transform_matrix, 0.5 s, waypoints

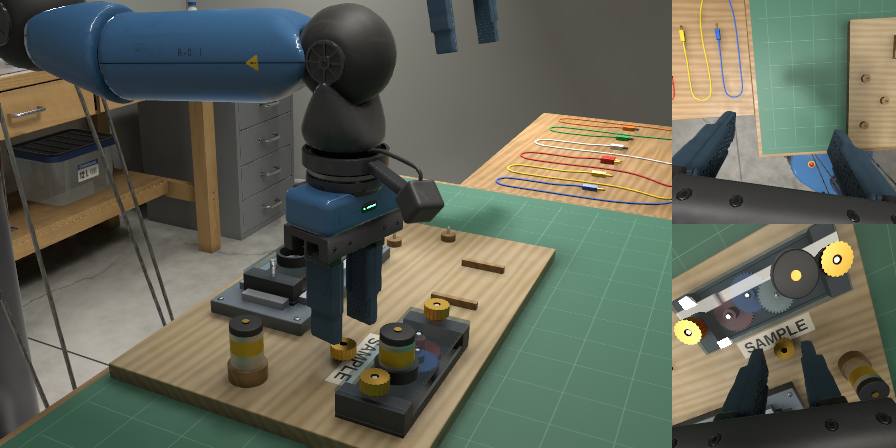R 461 -364 57, 0 0 -100, -61 -80 0, 35. L 592 110 230, 19 -11 -98, -59 -80 -3, 94. Base. Camera 501 -938 370, -8 93 -37, 100 8 0
right matrix: 0.796 -0.606 0.001 0.461 -0.606 -0.796 0.003 -0.364 -0.001 -0.003 -1.000 0.057; gripper: 0.035
left matrix: 0.782 -0.594 0.188 0.592 -0.585 -0.804 -0.105 0.110 0.213 -0.028 -0.977 0.230; gripper: 0.094
base: 0.000 0.000 0.000

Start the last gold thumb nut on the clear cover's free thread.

right matrix: 0.794 -0.607 0.002 0.461 -0.607 -0.794 0.003 -0.363 0.000 -0.003 -1.000 0.037
left matrix: 0.782 -0.594 0.188 0.592 -0.585 -0.804 -0.105 0.110 0.214 -0.028 -0.977 0.230
